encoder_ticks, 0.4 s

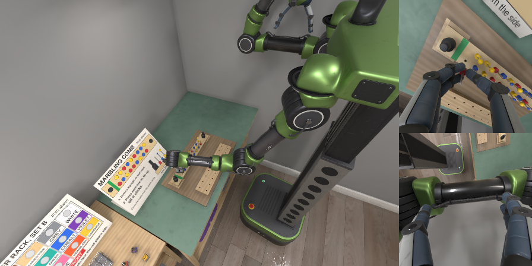R joints 0 78 130 0 112 0, 261 -219 1526, 0 0 -100, 100 0 0, 126, tips 0 -75 146, 12 74 147, -12 74 147. L joints 26 19 76 39 -88 101, 573 388 894, -1 0 -100, 59 -81 0, 1, tips 0 8 145, 12 -9 147, -12 -10 147. Torso joints 726. Base. Camera 77 759 1898, 42 -50 -76, -83 -55 -9
2044,2941,3526,2046,3319,2051,126,0,-75,146,12,74,147,-12,74,147,2349,2263,2917,2493,1049,3198,1,0,8,145,12,-9,147,-12,-10,147,726,0,0,2048

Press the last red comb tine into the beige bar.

2044,2940,3526,2046,3319,2051,126,0,-75,146,12,74,147,-12,74,147,2347,2273,2842,2499,1101,3151,0,0,3,143,12,-5,145,-12,-5,145,726,0,0,2048
